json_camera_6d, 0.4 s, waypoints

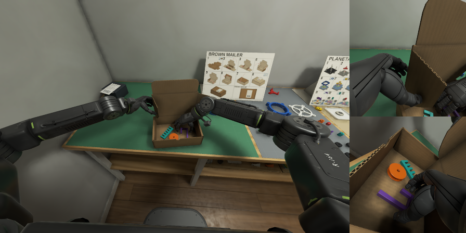R 50 75 629, -2 73 68, -100 -7 4, 55, tips 13 5 105, 18 72 105, 4 73 105, -11 74 102, -24 75 92. L -95 -42 569, 77 40 50, 0 78 -63, 54, tips 13 -6 104, 18 -73 106, 4 -72 105, -10 -72 102, -23 -73 91. Base. Head 2 47. Camera 526, 0 -68 -73
{"right": {"position": [0.050, 0.075, 0.629], "rotation": [-0.079, 0.679, -0.730, -0.997, -0.072, 0.041], "gripper": 0.055, "thumb": [0.013, 0.005, 0.105], "index": [0.018, 0.072, 0.105], "middle": [0.004, 0.073, 0.105], "ring": [-0.011, 0.074, 0.102], "little": [-0.024, 0.075, 0.092]}, "left": {"position": [-0.095, -0.042, 0.569], "rotation": [0.643, -0.482, -0.596, 0.004, 0.780, -0.626], "gripper": 0.054, "thumb": [0.013, -0.006, 0.104], "index": [0.018, -0.073, 0.106], "middle": [0.004, -0.072, 0.105], "ring": [-0.010, -0.072, 0.102], "little": [-0.023, -0.073, 0.091]}, "base": [0.000, 0.000, 0.000], "head": [0.036, 0.822]}

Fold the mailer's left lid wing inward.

{"right": {"position": [0.051, 0.088, 0.642], "rotation": [-0.076, 0.666, -0.742, -0.996, -0.080, 0.030], "gripper": 0.038, "thumb": [0.013, 0.014, 0.104], "index": [0.018, 0.068, 0.105], "middle": [0.004, 0.070, 0.105], "ring": [-0.011, 0.074, 0.102], "little": [-0.023, 0.074, 0.092]}, "left": {"position": [-0.081, -0.048, 0.571], "rotation": [0.644, -0.485, -0.592, 0.007, 0.777, -0.629], "gripper": 0.040, "thumb": [0.013, -0.012, 0.104], "index": [0.018, -0.065, 0.105], "middle": [0.004, -0.064, 0.105], "ring": [-0.011, -0.064, 0.102], "little": [-0.023, -0.061, 0.091]}, "base": [0.000, 0.000, 0.000], "head": [0.035, 0.822]}
